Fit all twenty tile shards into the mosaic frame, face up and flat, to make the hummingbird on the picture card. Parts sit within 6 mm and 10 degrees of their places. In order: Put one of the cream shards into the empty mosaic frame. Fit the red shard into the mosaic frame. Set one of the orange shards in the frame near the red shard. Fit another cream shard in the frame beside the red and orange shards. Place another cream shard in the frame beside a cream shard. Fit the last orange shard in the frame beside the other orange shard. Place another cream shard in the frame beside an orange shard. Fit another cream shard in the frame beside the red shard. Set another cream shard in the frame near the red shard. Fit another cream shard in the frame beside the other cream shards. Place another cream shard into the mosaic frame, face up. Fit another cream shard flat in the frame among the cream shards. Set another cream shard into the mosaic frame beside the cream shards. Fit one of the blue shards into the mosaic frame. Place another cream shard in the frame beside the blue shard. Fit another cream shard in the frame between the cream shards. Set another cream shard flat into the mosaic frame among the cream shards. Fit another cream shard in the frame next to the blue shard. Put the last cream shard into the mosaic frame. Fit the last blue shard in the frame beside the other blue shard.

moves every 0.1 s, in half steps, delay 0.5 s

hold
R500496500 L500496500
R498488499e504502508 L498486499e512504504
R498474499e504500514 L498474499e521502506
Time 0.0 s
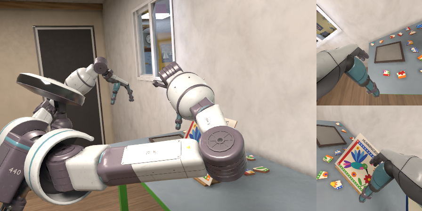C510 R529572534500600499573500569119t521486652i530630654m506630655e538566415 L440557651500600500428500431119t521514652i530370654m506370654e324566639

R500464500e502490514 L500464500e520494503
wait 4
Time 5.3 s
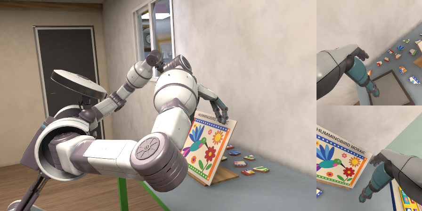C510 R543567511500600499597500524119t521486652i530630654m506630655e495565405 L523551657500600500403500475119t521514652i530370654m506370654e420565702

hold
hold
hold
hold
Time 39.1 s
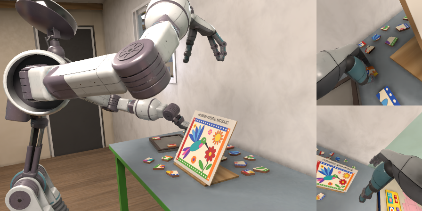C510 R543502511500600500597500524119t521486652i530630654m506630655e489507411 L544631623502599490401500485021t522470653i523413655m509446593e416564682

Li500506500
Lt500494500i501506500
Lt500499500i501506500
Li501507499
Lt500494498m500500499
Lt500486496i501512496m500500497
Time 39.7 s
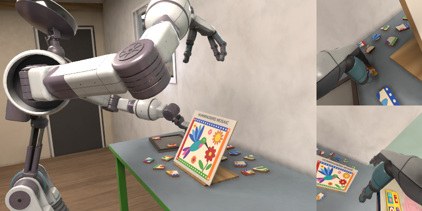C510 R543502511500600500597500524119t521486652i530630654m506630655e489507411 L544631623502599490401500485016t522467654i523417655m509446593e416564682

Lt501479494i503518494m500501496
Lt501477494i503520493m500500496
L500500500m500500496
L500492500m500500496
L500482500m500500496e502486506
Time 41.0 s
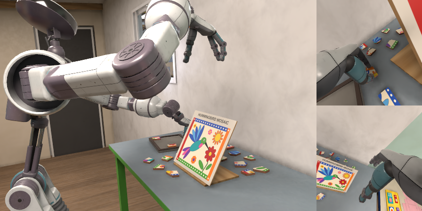C510 R543502511500600500597500524119t521486652i530630654m506630655e489507411 L544624623502599490401500485015t520468654i523420655m509446582e417561683

L498490504500504500500
L496480508498512501500
L495470522498528501500
L491470533498542501500e483456527
L488476543497552500500e484448528
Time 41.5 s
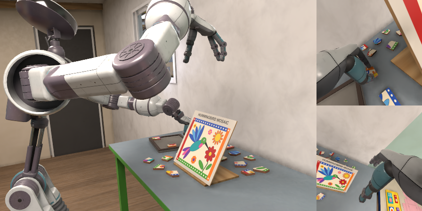C510 R544503512500600500597500524119t521486652i530630654m506630655e489507411 L545623623502599490401500485015t520468654i523420655m509445579e417561684

L488488546497554500500e488460520
L491494549497556500500
L491498546496556501500
L489498547497556503500
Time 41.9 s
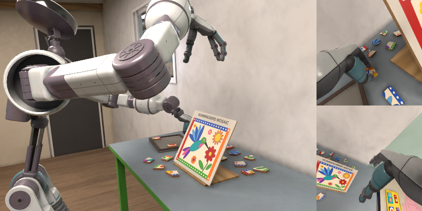C510 R543502511500600500597500524119t521486652i530630654m506630655e489507411 L544620625500599489400499496015t520468654i523420655m509445579e416558686

L489500550497560503500
L489502550497564503500
L491510543497558503500
L492516535498548501500
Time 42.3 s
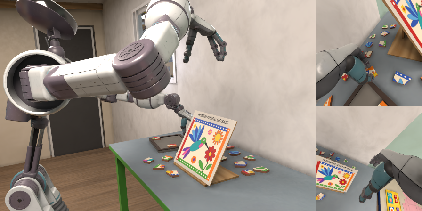C510 R543502512500600500597500524119t521486652i530630654m506630655e489507411 L541616636495599490408500539015t520468654i523420655m509445579e413550690

L493522523500532503500e532502482
L496524514500518503500
L498518507501508502500
L500514503
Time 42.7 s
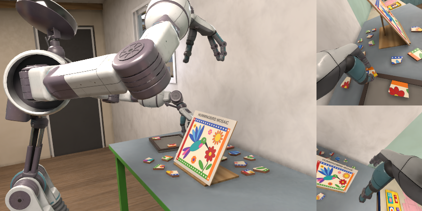C510 R543502512500600500597500524119t521486652i530630654m506630655e489507411 L538616645491599491430500571015t520467654i523420655m509445579e417551688

L500506500501500502500
hold
hold
hold
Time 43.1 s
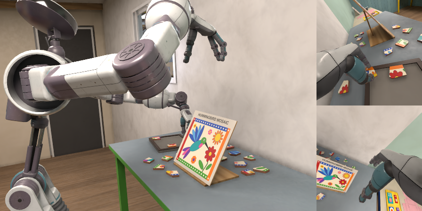C510 R544502511500600500597500524119t521486652i530630654m506630655e489507411 L537621650488599492450500587014t520467654i523420655m509445579e423553683

hold
L501504494501496504500
L501510492499492508500
L499510493
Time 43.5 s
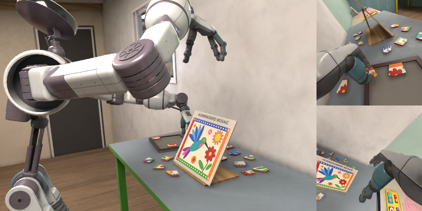C510 R543503511500600500597500524119t521486652i530630654m506630655e489507411 L537622651487599493451500587014t520467654i523420655m509445579e424554683

L499506498500498503500
L500506500
L500510500
L497510503
L497506503
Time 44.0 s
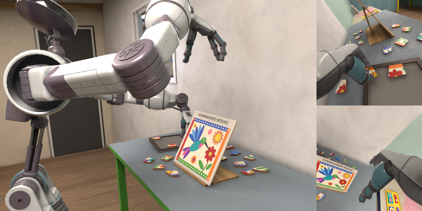C510 R543502511500600500597500524119t521486652i530630654m506630655e489507411 L537624649484598492448498585014t520467654i523420655m509445579e425554682

L498506501
L500508500
L501508502
L503506500
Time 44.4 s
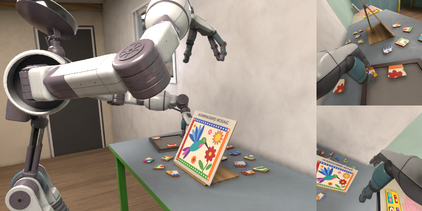C510 R543502511500600500597500524119t521486652i530630654m506630655e489507411 L536625649483598492448498585014t520467654i523420655m509445579e425555682

hold
hold
hold
L500502500t503480495i503517495
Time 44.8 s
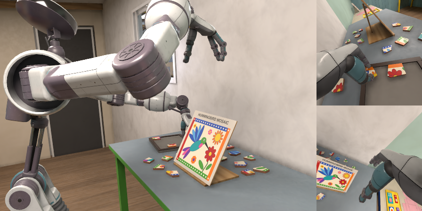C510 R543502511500600500597500524119t521486652i530630654m506630655e489507411 L536627650483598492448498585014t520467654i523420655m509445579e425555682

Lt502490498i501507498m500500502
Lt501501499i499496499m500501509
Lt501505500i499492500m500500508
L499496498t501506500i499492500m500500506
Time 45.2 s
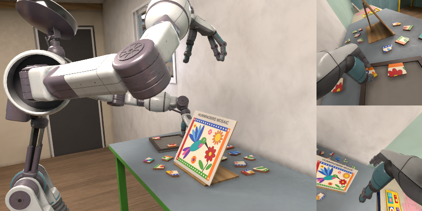C510 R543502511500600500597500524119t521486652i530630654m506630655e489507411 L536627650483598492448498585014t520467654i523420655m509445579e425556681

L500490500m500500503
L500484500t500502500i500499500m500500503
L500482500m500500503
L500486500m500500503
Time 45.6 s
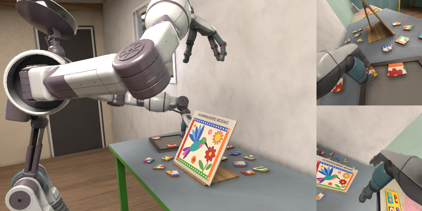C510 R543503511500600500597500524119t521486652i530630654m506630655e489507411 L536628650483598492448498585017t521468653i523416654m509446586e425556681

Lm500500503
hold
hold
L506490495500498500500t500497500i500502500
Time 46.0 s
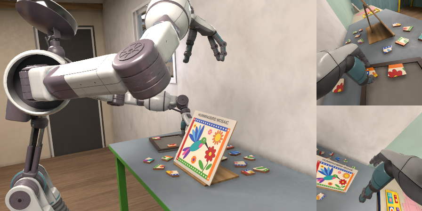C510 R543502511500600500597500524119t521486652i530630654m506630655e489507411 L536625649483598492448498585024t521472653i522411655m509446590e425555682

L516480487500496500500t500494499i500506499m500500498
L541472472500490497500t500498500i500502500m499500500
L566472454502484496500t500501500i500499500e542488479
L588480437503480495500m500500501e558490466
L598492428503478495500e566496454
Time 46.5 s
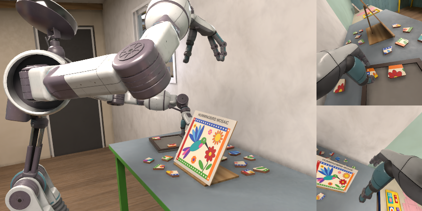C510 R544503512500600500597500524119t521486652i530630654m506630655e489507411 L536624649483598492447498585023t521473653i523412655m509446593e425554682

L602500422502476493500e567502446
L600502426504476492500e564502443
L586510438504480492500e557502446
L569520449503484495500
